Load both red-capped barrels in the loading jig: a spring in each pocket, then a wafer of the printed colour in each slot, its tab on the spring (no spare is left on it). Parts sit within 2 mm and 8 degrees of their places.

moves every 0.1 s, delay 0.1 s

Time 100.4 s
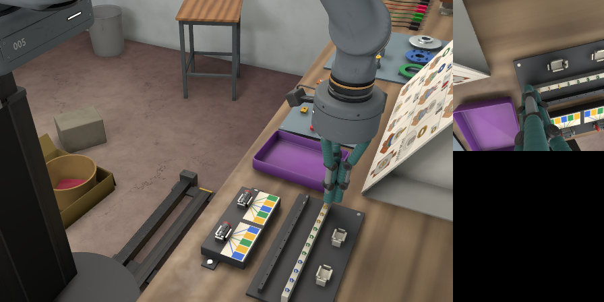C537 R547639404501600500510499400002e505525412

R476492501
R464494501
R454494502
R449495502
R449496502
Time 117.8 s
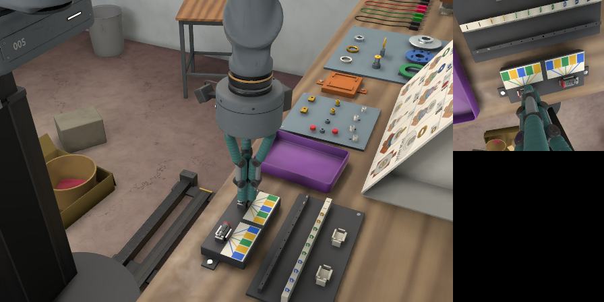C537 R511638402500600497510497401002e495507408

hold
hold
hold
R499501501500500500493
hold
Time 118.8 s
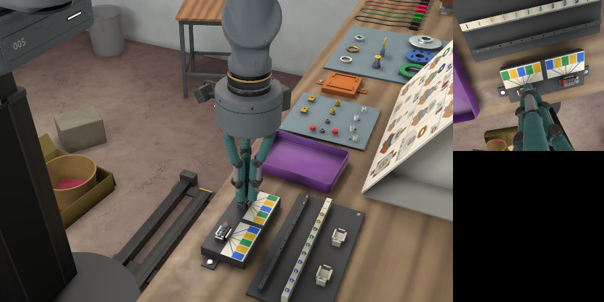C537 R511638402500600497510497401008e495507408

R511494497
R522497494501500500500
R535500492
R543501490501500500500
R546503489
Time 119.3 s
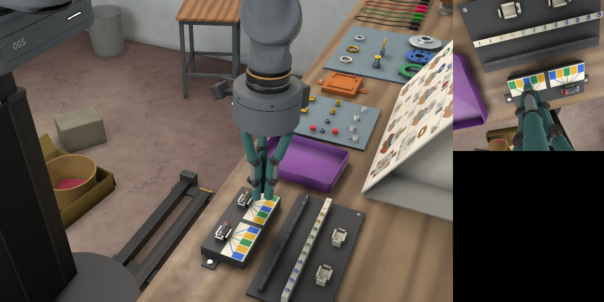C537 R519636400500600498509498400008e496508407

R545504489501500499500
R539505490
R531504492501500499500
R520503496
R510503498
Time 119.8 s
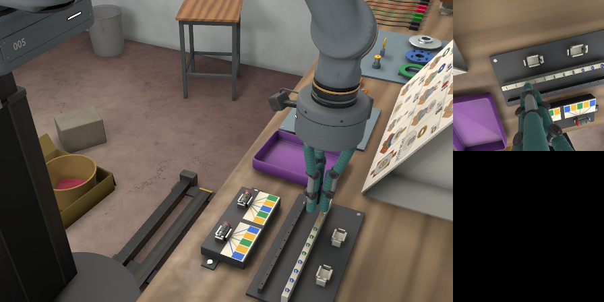C537 R541637396499600500509500400008e502521406

R503505499
R501507499
R500507500500500499500
R501504500
hold
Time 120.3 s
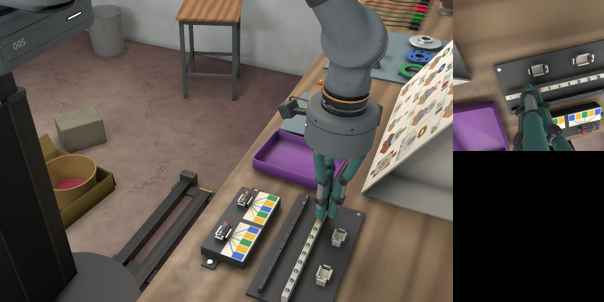C537 R543641395500600500510500400008e503525406

R500500500
hold
hold
R500500500500500500492
hold
R499500499
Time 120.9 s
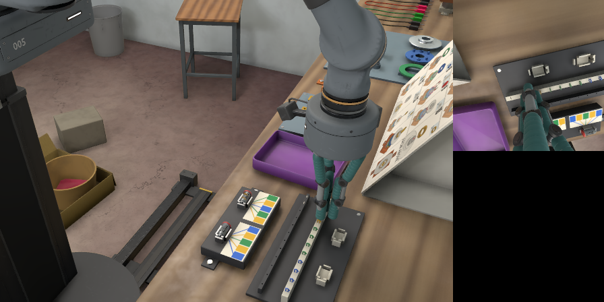C537 R544641395501600500510500400006e503525406

hold
R500500500
hold
hold
hold
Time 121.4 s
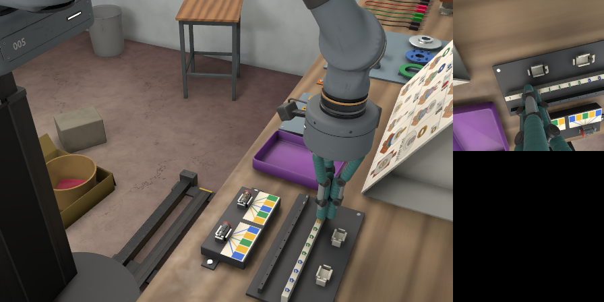C537 R543641395501600500510500400002e503525406

hold
hold
R500493500
R499487500
R490488498
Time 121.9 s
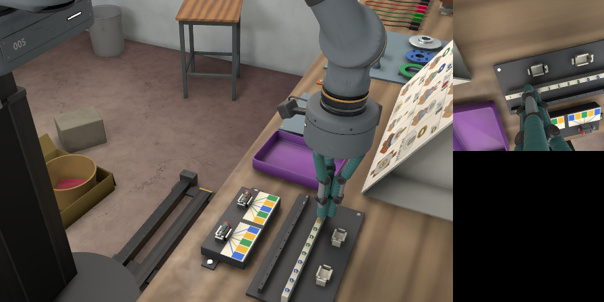C537 R543639395501600500510500400002e503524406

R478493495
R467495492
R459495490
R456495490
R455496490
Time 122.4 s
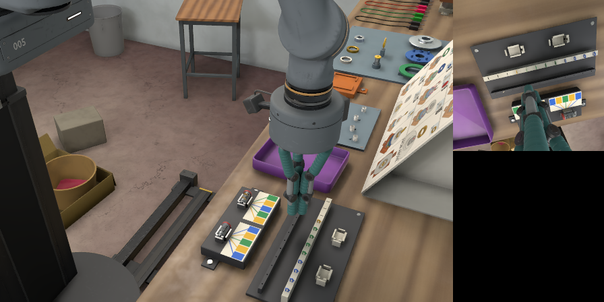C537 R528635391501600500510500400002e497513402

R455498491
R457499491
R463499492
R471500494
R483501496
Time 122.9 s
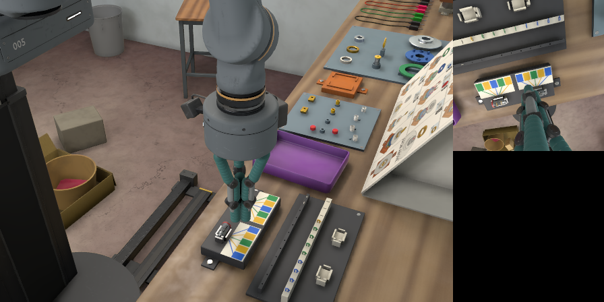C537 R507634385501600500510500400002e488505394

R492502498
R497503500
R499505500
R500504500
R500503500
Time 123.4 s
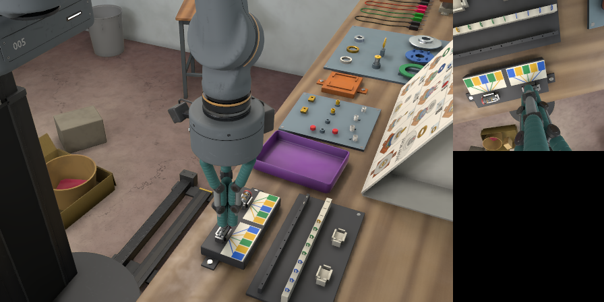C537 R503636385500600500510500400002e487505392

hold
hold
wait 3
R501500500500498500500
R501500500500496500500
R500502500
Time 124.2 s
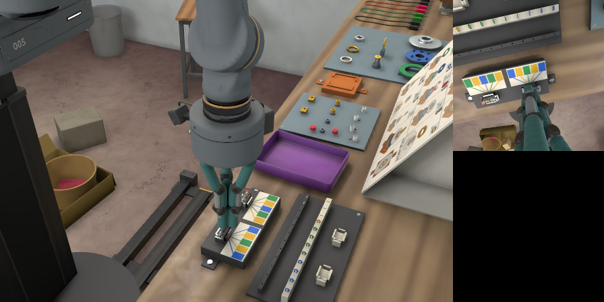C537 R503636385500600500512500401002e487506392

R500503500
hold
R500502500
hold
hold
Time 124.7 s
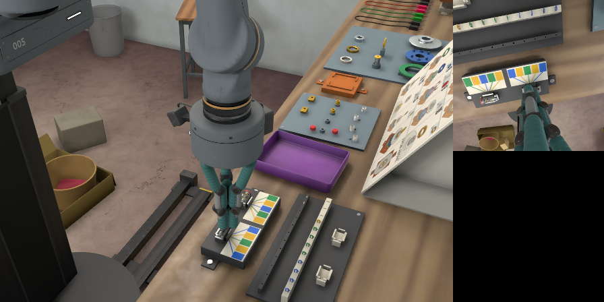C537 R503637385500600500513500401002e488506391

hold
R500500500
R500498500
hold
hold
hold
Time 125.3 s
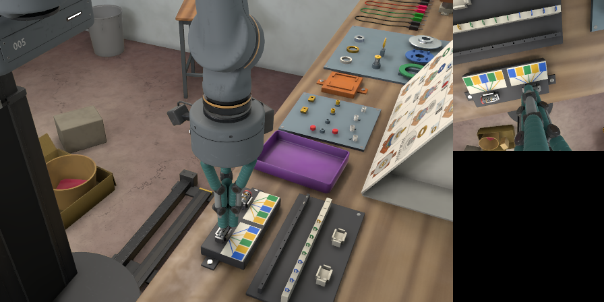C537 R503636385500600500513500401002e487506392

hold
hold
R500500500498500501500
R500500500497500501500
hold
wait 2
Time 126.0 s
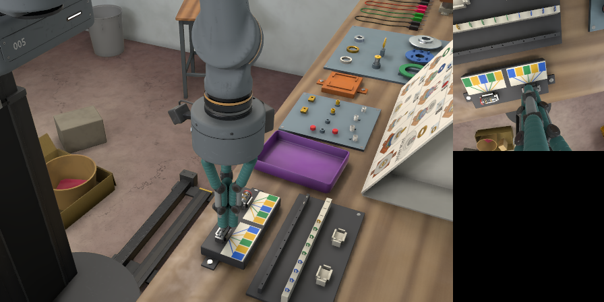C537 R503636385500600497513497401002e488506393

hold
hold
R500502500
R500503500
R500503500
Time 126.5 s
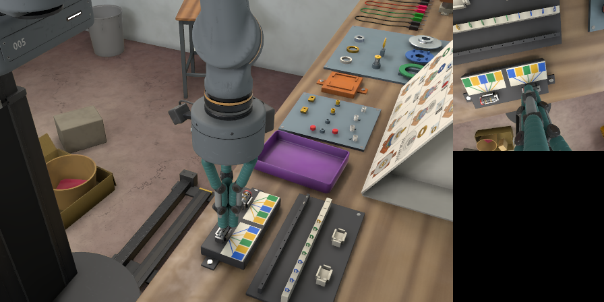C537 R503636385500600497513497401002e489506393

hold
hold
hold
hold
hold
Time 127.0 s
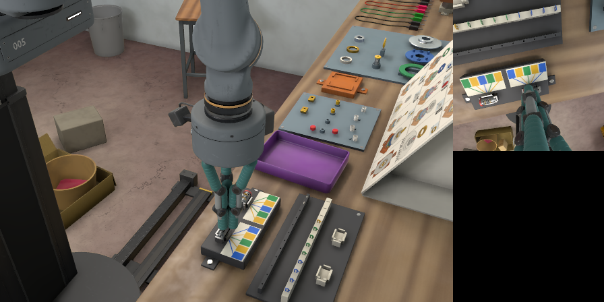C537 R503637385500600497513497401002e489506393

R500502500
R500503500
hold
hold
hold
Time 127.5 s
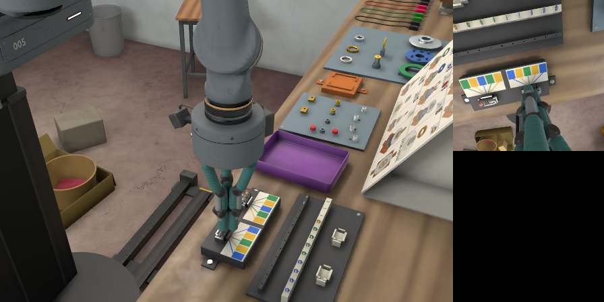C537 R503638385500600497513497401002e489507393

R499500500500500500510
hold
R500500500500500500505
hold
hold
